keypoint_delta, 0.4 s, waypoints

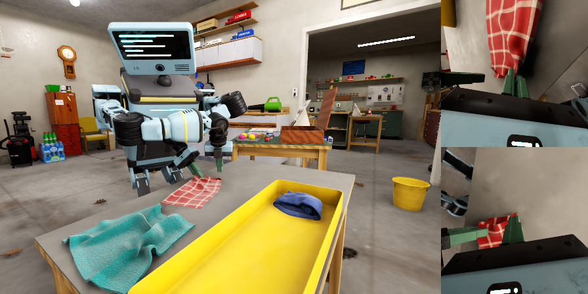R -8 253 866, 3 96 29, 99 0 -10, 0. L -97 282 864, 57 77 -28, -69 64 34, 4. Base. Camera 302, 0 18 98, 100 2 0

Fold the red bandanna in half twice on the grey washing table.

R499504506494500501502500499 L500500500498503501505497498 B500500500
